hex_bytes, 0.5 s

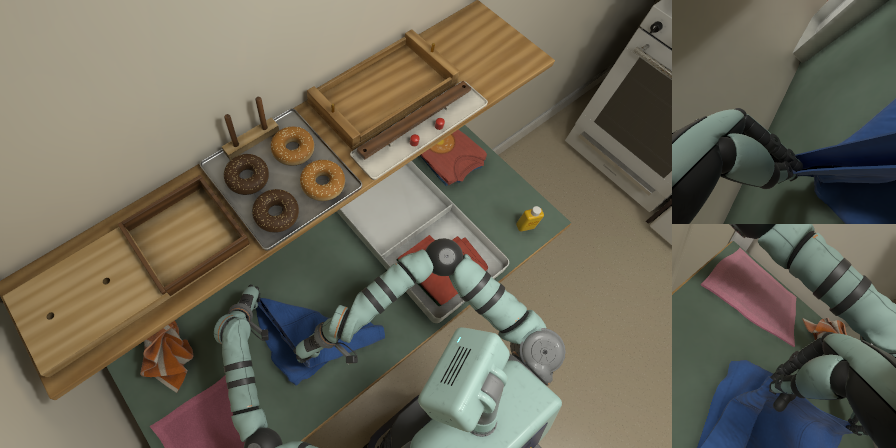R -83 1368 292, -3 100 -1, -96 -4 -27, 0, tips 14 43 104, 18 50 106, 4 29 99. L -240 1423 471, 3 97 25, -14 25 -96, 0, tips 8 -36 104, 17 -35 103, 3 -42 107. Base. Camera 1473, -1 89 45, 100 1 0

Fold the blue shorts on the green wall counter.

7F053E61D7CB7E2923FFF80080080080080080080980F8138C08835FC7F981184EFFF800800800800800800800800800800800800
